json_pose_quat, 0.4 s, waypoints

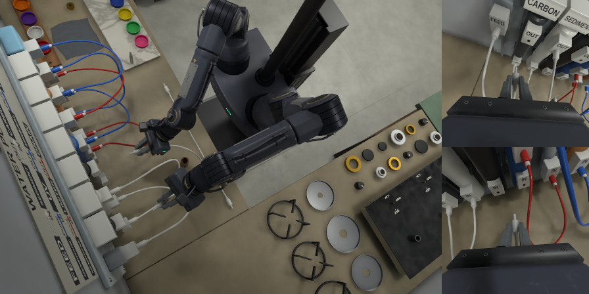R 585 88 998, 64 -5 -77, -16 -98 -7, 14. L 601 298 1134, 64 -1 -77, 17 -97 16, 14. Base. Camera 661 384 2087, -29 -16 -94, -86 48 18
{"right": {"position": [0.585, 0.088, 0.998], "rotation": [0.006, -0.937, 0.088, -0.339], "gripper": 0.014}, "left": {"position": [0.601, 0.298, 1.134], "rotation": [0.046, 0.934, 0.107, 0.339], "gripper": 0.014}, "base": [0.000, 0.000, 0.000]}

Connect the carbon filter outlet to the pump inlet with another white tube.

{"right": {"position": [0.635, 0.119, 0.964], "rotation": [0.039, -0.940, 0.013, -0.339], "gripper": 0.000}, "left": {"position": [0.632, 0.285, 1.132], "rotation": [0.080, 0.936, 0.038, 0.340], "gripper": 0.000}}
